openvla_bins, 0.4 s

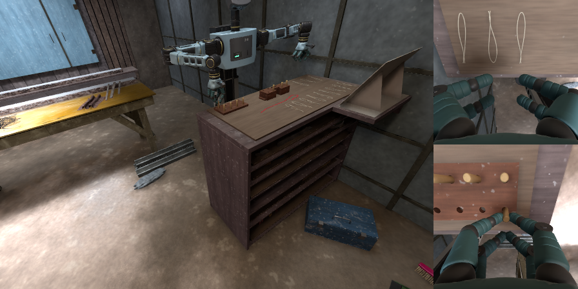R -1 -262 1178, 8 82 57, -83 37 -42, 6, tips 19 -10 131, 19 12 131, -19 6 130, -19 -5 131. L 606 -599 1436, 8 82 57, -83 37 -41, 34, tips 19 25 109, 19 -25 110, -19 -25 110, -19 25 110. Base. Camera 1403, -8 -82 -57

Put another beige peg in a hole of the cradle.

148 97 114 128 128 128 0 128 128 128 128 128 128 128 128 128 128 128 128 128 128 128 128 128 128 78 128 128 128 128 128 128 128 128 128 128 128 128 128 128 128
